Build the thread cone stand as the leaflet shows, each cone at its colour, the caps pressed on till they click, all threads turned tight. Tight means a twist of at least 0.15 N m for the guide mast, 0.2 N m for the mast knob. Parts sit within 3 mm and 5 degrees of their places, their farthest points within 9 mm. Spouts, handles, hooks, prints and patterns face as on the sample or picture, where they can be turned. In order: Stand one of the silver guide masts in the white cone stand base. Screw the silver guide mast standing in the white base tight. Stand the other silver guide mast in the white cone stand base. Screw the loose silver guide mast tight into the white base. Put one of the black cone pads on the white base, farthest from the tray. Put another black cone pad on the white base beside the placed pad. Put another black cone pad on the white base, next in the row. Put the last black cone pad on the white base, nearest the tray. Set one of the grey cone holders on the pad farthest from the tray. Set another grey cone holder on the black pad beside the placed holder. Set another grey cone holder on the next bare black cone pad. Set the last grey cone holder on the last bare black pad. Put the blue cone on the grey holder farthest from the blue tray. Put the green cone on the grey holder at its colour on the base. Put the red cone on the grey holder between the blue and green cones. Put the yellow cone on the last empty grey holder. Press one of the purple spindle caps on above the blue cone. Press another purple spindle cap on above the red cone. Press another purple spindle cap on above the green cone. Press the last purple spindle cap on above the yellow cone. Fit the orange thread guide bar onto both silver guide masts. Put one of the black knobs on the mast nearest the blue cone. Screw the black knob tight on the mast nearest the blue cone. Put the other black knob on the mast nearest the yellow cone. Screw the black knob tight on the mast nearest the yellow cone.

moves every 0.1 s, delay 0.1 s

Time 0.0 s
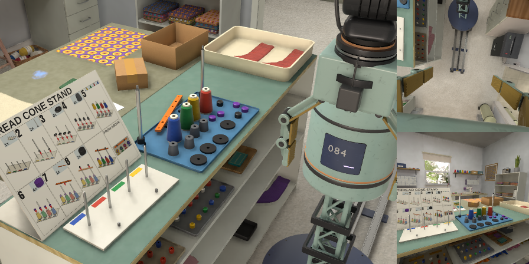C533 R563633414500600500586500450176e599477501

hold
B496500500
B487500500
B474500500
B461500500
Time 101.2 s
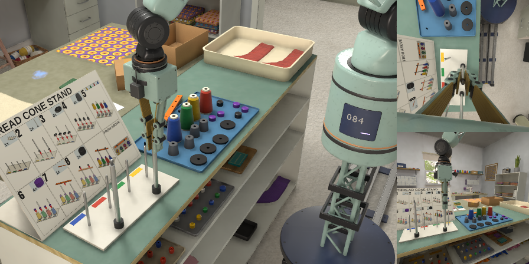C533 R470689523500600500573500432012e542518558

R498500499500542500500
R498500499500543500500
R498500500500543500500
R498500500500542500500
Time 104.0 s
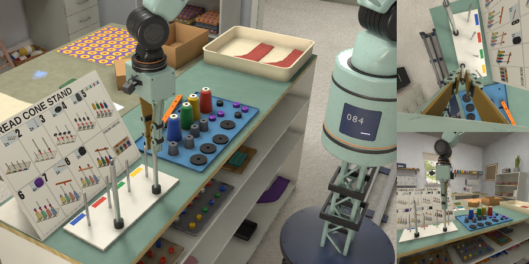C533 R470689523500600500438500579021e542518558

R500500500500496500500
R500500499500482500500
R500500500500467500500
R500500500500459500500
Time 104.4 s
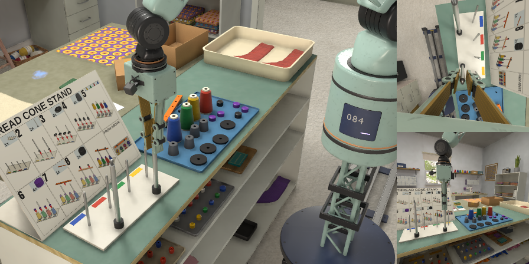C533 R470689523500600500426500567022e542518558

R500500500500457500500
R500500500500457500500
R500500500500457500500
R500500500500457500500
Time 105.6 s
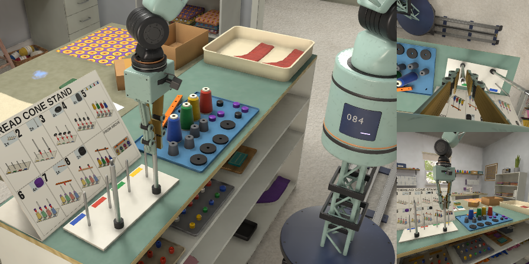C533 R470689523500600500459500409022e542518558

R500500500500457500500
R500500500500458500500
R500500500500458500500
R500500500500457500500
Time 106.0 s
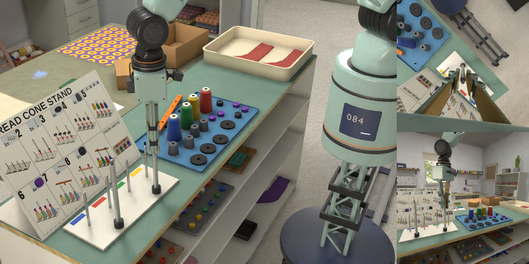C533 R470689523500600500519500402022e542518558

R500500500500457500500
R500500500500457500500
R500500500500457500500
R500500500500457500500
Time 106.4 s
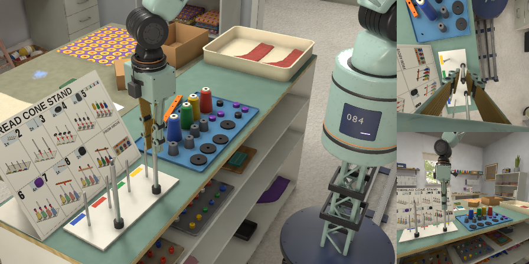C533 R470689523500600500568500427022e542518558

R500500500500458500500
R500500500500458500500
R500500500500457500500
R500500500500457501500
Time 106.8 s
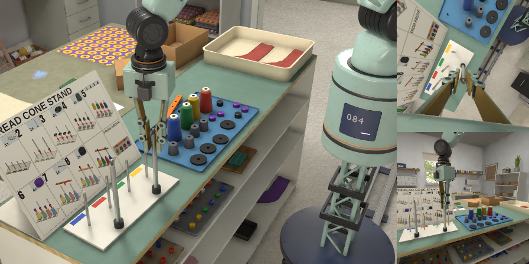C533 R470689523500600500599500488022e542518558

R500500500500457501500
R500500500500458500500
R500500500500458500500
R500500500500457500500
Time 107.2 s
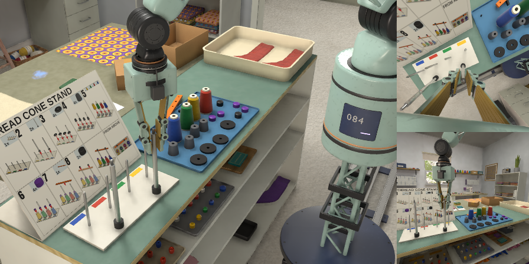C533 R470689523500600500591500542022e542518558

R500500500500457500500
R500500500500457500500
R500501500500459500500
R500500500500464500500
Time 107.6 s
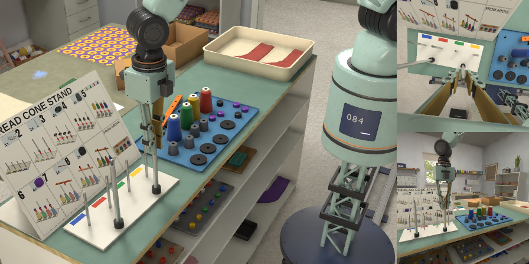C533 R470689523500600500542500591022e542518558

R500500500500470500500
R500500500500479500500
R500499500500488500500
R500500500500495500500
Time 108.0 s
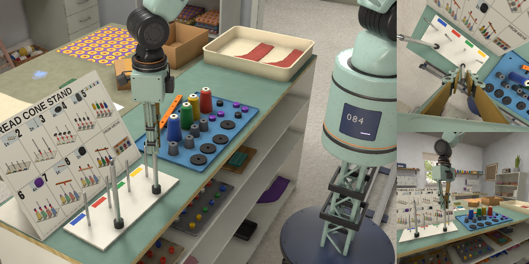C533 R470689523500600500507500600022e542518558

hold
hold
R500500500500500500500
R500500500500500500478
hold
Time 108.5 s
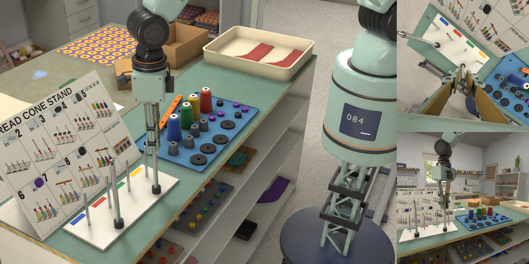C533 R470689523500600500502500600022e542518558

hold
hold
hold
hold
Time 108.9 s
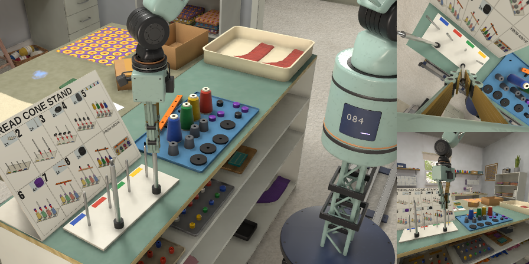C533 R470689523500600500502500600012e542518558

R500500500500503500500
R500500500500517500500
R500500500500532500500
R500500500500540500500
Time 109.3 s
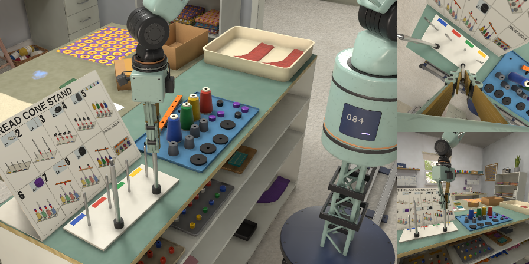C533 R470689523500600500512500599012e542518558

R500500500500541500500
R500500500500541500500
R500500500500541500500
R499500500500541500500
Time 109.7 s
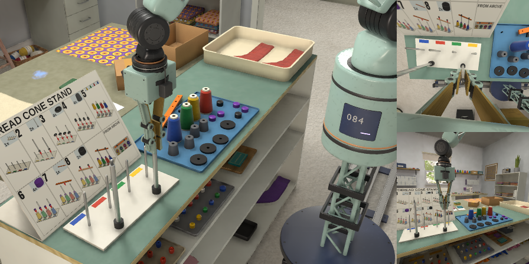C533 R470689523500600500565500576012e542518558

R499500500500541500500
R500500499500541500500
R499500499500541500500
R499500499500541500500
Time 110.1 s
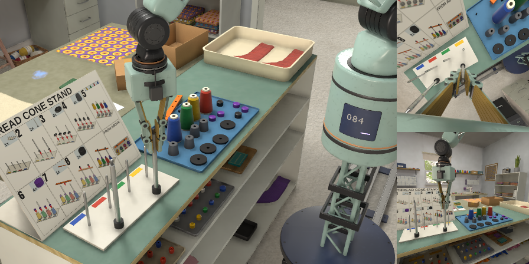C533 R470689523500600500597500526012e542518558

R499500500500541500500
R499500500500541500500
R499500500500542500500
R499500499500542500500
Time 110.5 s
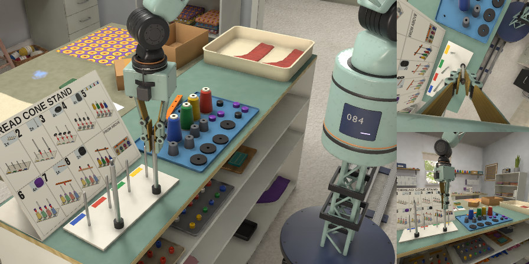C533 R470689523500600500594500467012e542518558

R499500499500541500500
R499500499500541500500
R499500500500541500500
R498500500500541500500
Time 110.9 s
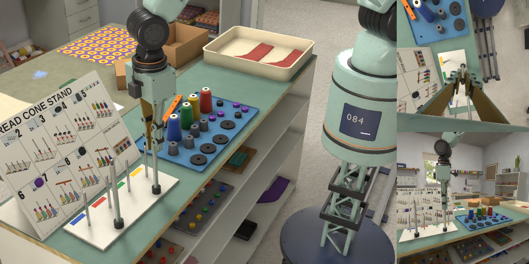C533 R470689523500600500558500419012e542518558

R498500500500541500500
R498500500500541501500
R498500500500541501500
R498500500500541501500
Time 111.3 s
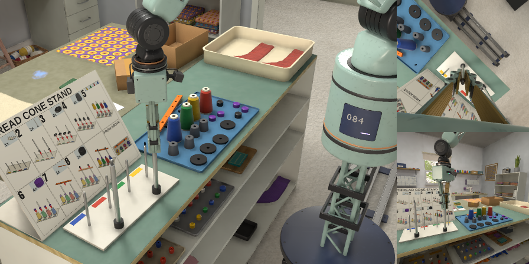C533 R470689523500600500503500400012e542518558

R498500500500541501500
R498500500500541501500
R498500500500542501500
R499500500500541501500
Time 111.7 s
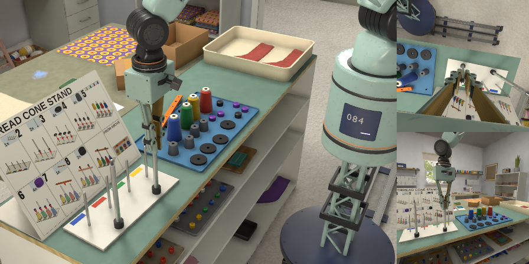C533 R470689523501600500446500416012e542518558

R499500501500541501500
R499500501500541501500
R499500501500541500500
R499500501500541500500
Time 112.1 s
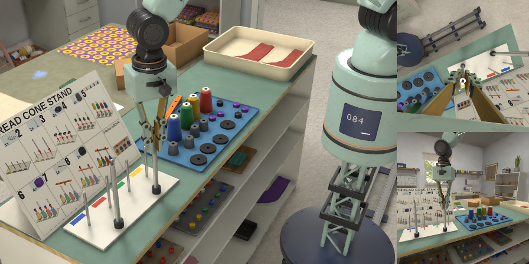C533 R470689523500600500408500462012e542518558

R499500501500540500500
R499500501500536500500
R499500501500530500500
R499500501500524500500
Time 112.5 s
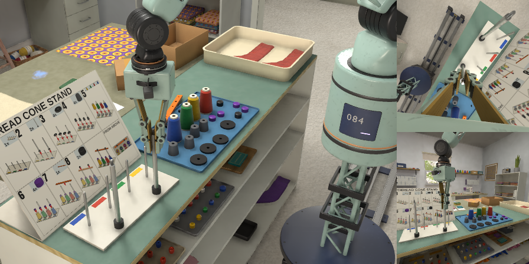C533 R470689523500600500402500518012e542518558

R499500501500519500500
R499500501500513500500
R499500500501510501500
R499500500501507501500
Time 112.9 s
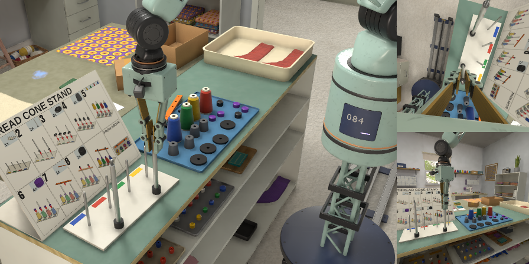C533 R470689523501600500410501543012e542518558

hold
hold
R500500500500500500500
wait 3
R500500500500500500523
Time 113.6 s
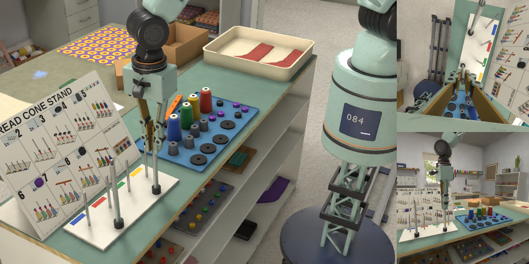C533 R470689523500600500411500546012e542518558

hold
hold
hold
hold
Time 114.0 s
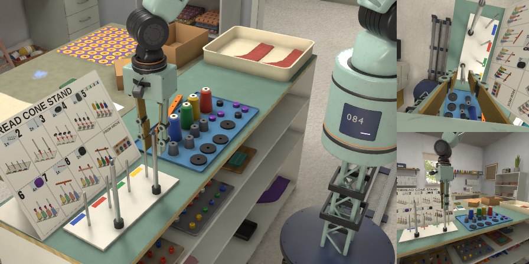C533 R470689523500600500411500546035e542518558

hold
R503499507500499500533
R507499515500496500500
R513501525500491500500
R517504533500486500500
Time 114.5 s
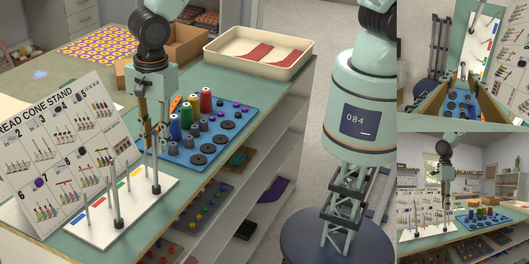C533 R471689526500600500410500544036e542517560

R521508540500483500500
R521509544500482500500
R521511545500482499500
R520512546501482499500
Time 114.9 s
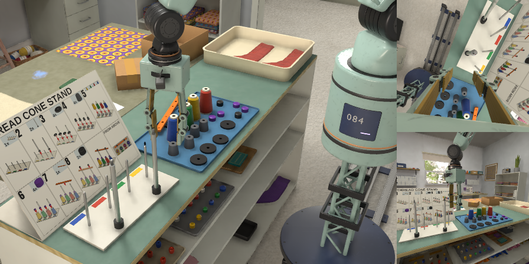C533 R479692541499600499403499523068e544511568

R519512546501482499500
R519511546501482499500
R519512546502482499500
R520513546502482499500
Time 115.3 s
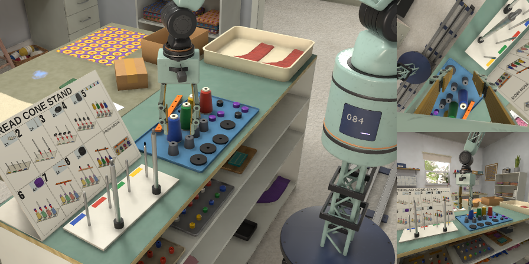C533 R487697560499600499400499496068e543509579

R521513544501482499500
R521513545501482499500
R522513545502482500500
R523513544502481500500
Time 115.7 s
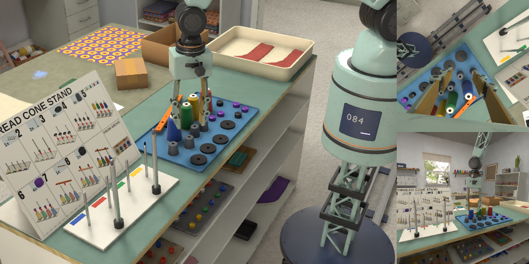C533 R496702579500600498405499470068e541508590

R525513542502481499500
R526514541501482499500
R528514540501482499500
R530515539501482499500
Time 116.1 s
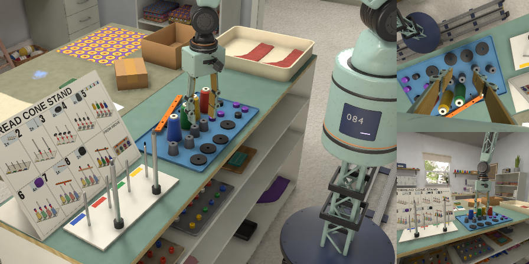C533 R506708597499600499416499445068e538509601

R533516537502482499500
R535517534502482500500
R532518528501484500500
R527516522500486499500
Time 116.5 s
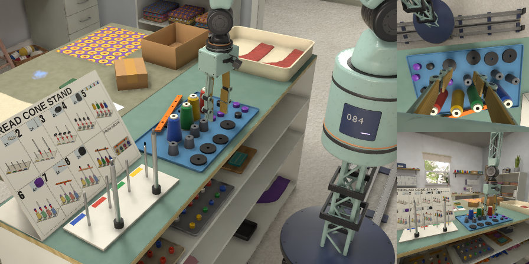C533 R520714613499600500434499425068e534513613

R517512516501490498500
R511510509501495498500
R504508503501498499500
R502505501
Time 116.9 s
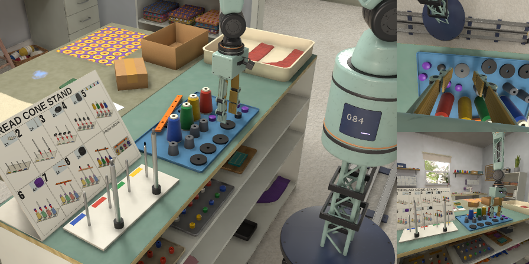C533 R528720620499600499445499416068e530518621

hold
hold
hold
R500507500
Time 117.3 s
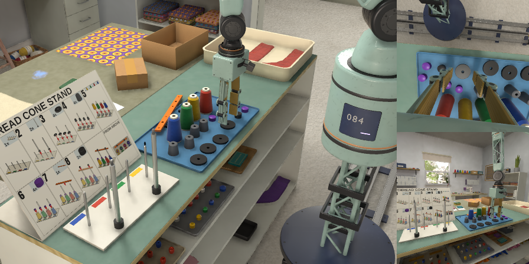C533 R529722621500600500446500416068e529519621

R500513500
R500516500
R500513500
R500509500
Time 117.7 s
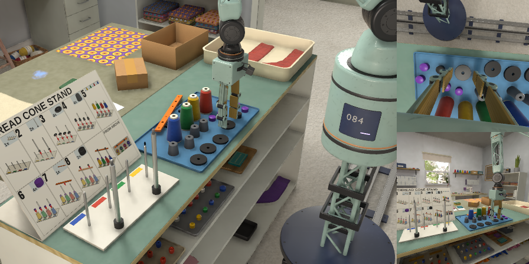C533 R529726621500600500446500416068e525523621

R499505500
R500501500
hold
hold
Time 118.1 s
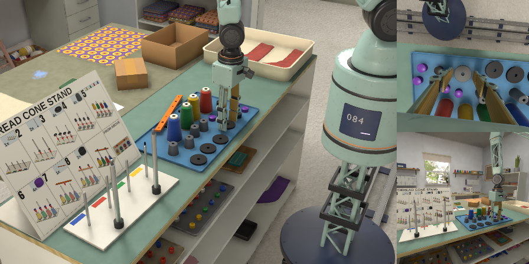C533 R529728621500600500446500416068e523526621

hold
R500500500500500500486
hold
hold
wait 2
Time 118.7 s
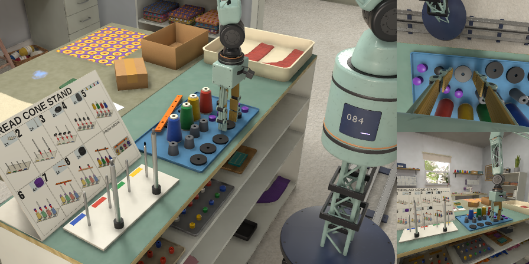C533 R529728621500600500446500416068e523526621

hold
R500500500500500500493
hold
hold
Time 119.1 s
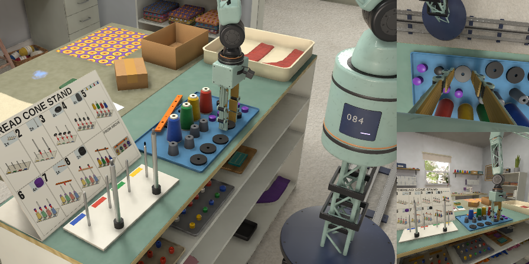C533 R529728621500600500446500416057e523526621

hold
R499490499
R498478498500498500500
R495464493500495500500
R490459487500491500500
R484459479500486499500
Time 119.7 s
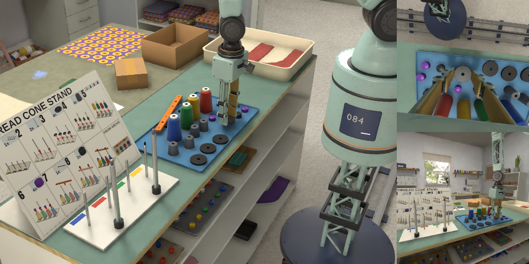C533 R529722620500600500448500415057e530517619

R478463474500482499500
R476470471500480499500
R475477470500480500500
R475483470499480501500
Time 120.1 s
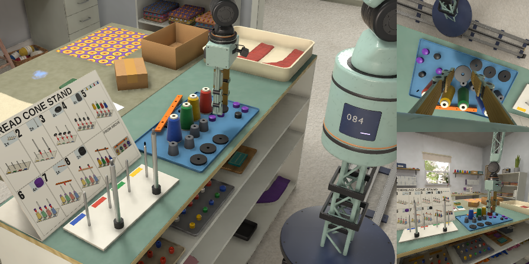C533 R520704610501600501470501404057e543504610

R474486471499480501500
R475488472499480500500
R474490472499480500500
R474493472499480501500
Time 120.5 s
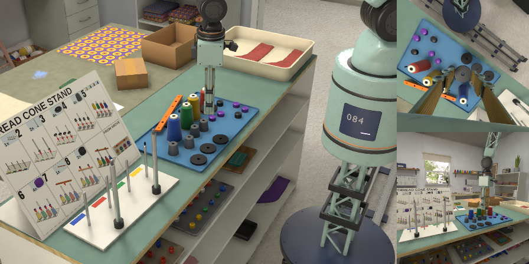C533 R510698598501600501499501400057e547501601

R474494472498480501500
R474495472498481501500
R474495473499481501500
R474496473499480501500
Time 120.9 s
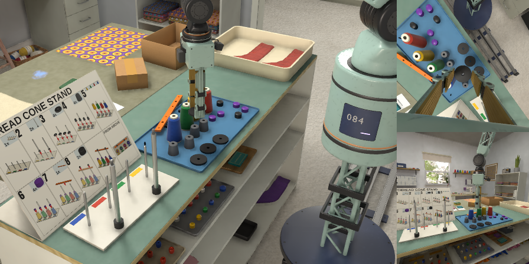C533 R499695586501600501528500404057e546503594

R474496472499480501500
R474497472499480501500
R475498473499481501500
R475498473499481501500
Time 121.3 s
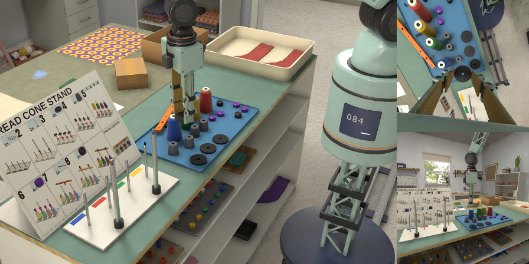C533 R488693574501600501555500416057e544506587

R474497473499480501500
R474497472499480501500
R475497473499481501500
R475497473499481501500
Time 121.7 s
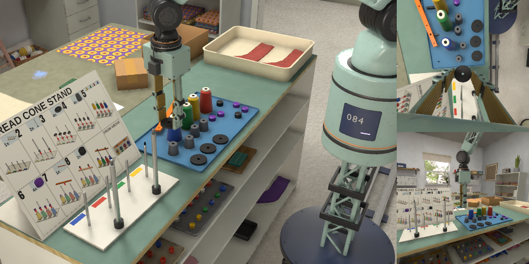C533 R477692563501600501577500436057e541510581

R475497472499480501500
R475498471499480501500
R475497471499480501500
R476497471499481501500
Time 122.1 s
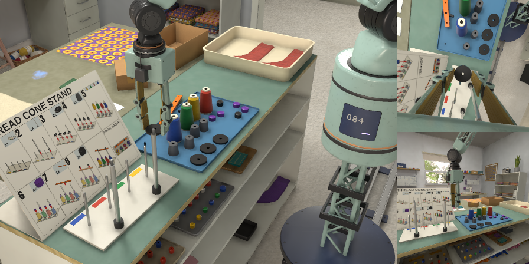C533 R467691551501600501592499460057e537516574

R476497471499481502500
R476497471499480502500
R477497471499480501500
R477498470499481501500
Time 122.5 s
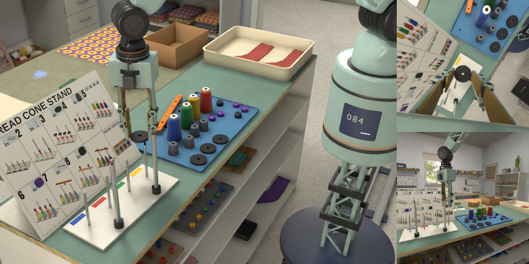C533 R458690541501600501599499485057e534522568

R478498470499481501500
R478498469499480501500
R478498469499480501500
R479499469499480501500
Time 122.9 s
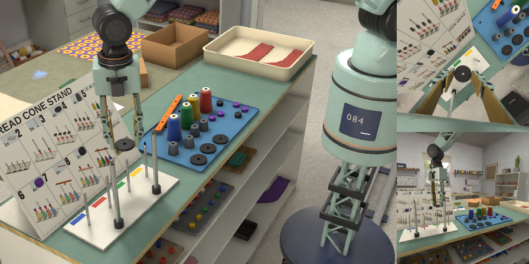C533 R447688526501600501598499517057e531529561

R480499468499480501500
R481499467499481502500
R481500468499481501500
R482501467498480501500
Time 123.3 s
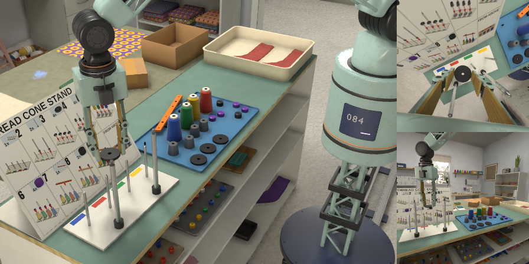C533 R439688513501600501589498545057e527538554

R482502467498480501500
R483503466499481501500
R484505466499481501500
R487508469499482501500
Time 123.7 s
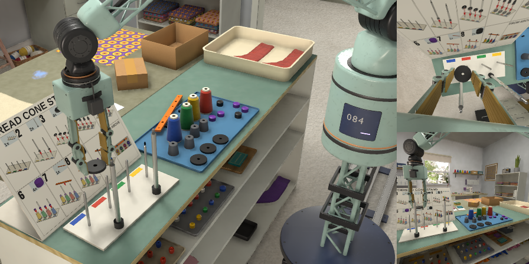C533 R431688499501600501573498569057e524550546

R489509474499485502500
R492510482498490502500
R496510489498494501500
R498508495
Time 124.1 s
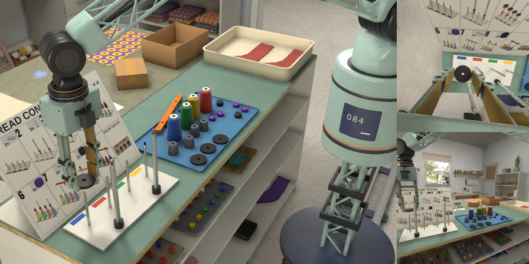C533 R427691488501600501556499583057e521561540

R499504498
hold
hold
hold
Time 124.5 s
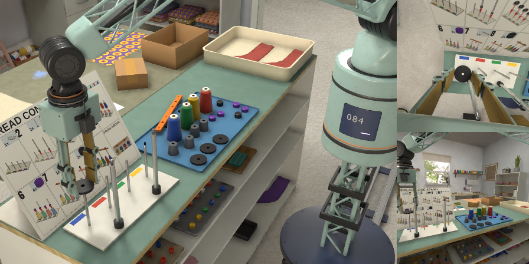C533 R426694487500600500554500584057e521562540

R500503500
R500507500
R500510500
R500510500
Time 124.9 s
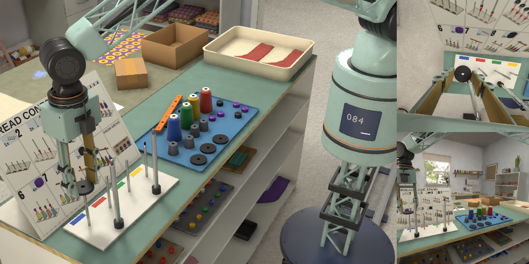C533 R426694487500600500554500584057e520563540

R500511500
R500515500
R500522500
R500529500500500501500
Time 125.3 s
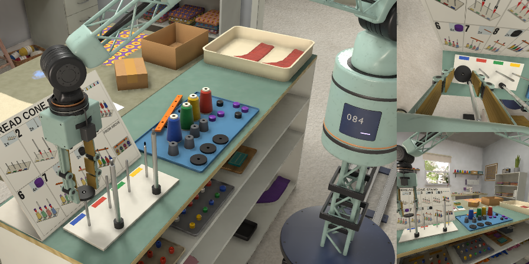C533 R426700487501600500554500584057e519566539

R500537500
R500542500
R500539500
R500533500
